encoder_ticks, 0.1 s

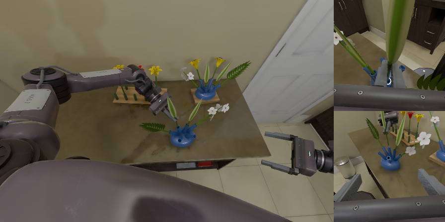R joints -22 70 10 99 -65 46 -165, 389 -288 248, 16 91 -37, 98 -17 0, 110. L joints 68 45 -93 80 -53 51 -173, 442 78 194, -35 -84 -42, -89 44 -15, 7. Torso joints 867. Base. Camera 123 19 745, 53 16 -83, 29 -96 0
1803,2843,2163,3172,1310,2573,176,110,2819,2558,993,2953,1441,2634,80,7,867,0,0,2048

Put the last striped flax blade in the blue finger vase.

1802,2843,2163,3172,1310,2573,176,110,2813,2541,974,2930,1461,2637,74,8,867,0,0,2048
